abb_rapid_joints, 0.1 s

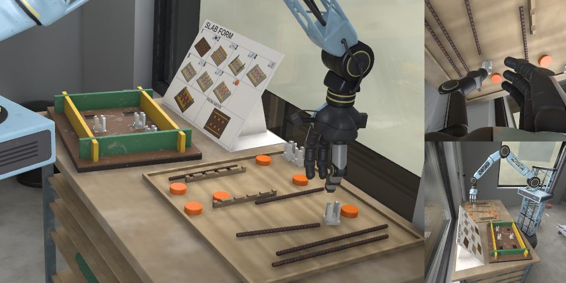R joints 35 50 9 88 -6 42 -75, 728 -348 910, 3 4 -100, 64 77 6, 33, tips 0 -29 176, 30 26 178, 0 27 178, -30 26 178. Torso joints 570. Camera -492 -1059 1556, 70 60 -39, 67 -74 6
MoveAbsJ [35.0,50.1,9.4,88.1,-6.0,41.8,-74.5], vmax, fine, tool0;
g_MoveTo 33.1;
Set_thumb [0.0,-29.0,175.6];
Set_index [30.3,26.5,177.8];
Set_middle [0.0,27.4,177.8];
Set_ring [-30.3,26.5,177.8];
Set_torso [569.8];

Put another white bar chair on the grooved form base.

MoveAbsJ [36.4,51.2,9.4,85.8,-6.0,43.1,-75.6], vmax, fine, tool0;
g_MoveTo 33.5;
Set_thumb [0.0,-29.8,175.5];
Set_index [30.3,26.8,177.9];
Set_middle [0.0,27.8,178.1];
Set_ring [-30.3,26.8,177.9];
